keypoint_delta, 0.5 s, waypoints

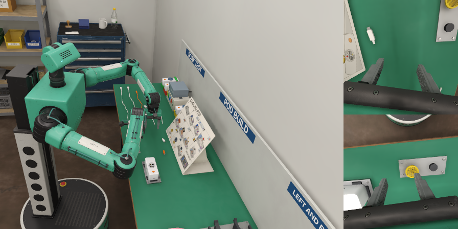R -106 1095 1358, 0 100 -1, -32 1 95, 55. L -26 1086 1532, 0 100 -1, -100 0 -1, 69. Base. Camera 1167, 5 54 84, 100 -10 0

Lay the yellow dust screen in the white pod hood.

R504503521495500500508500503 L490502685499500513498501491 B500500500
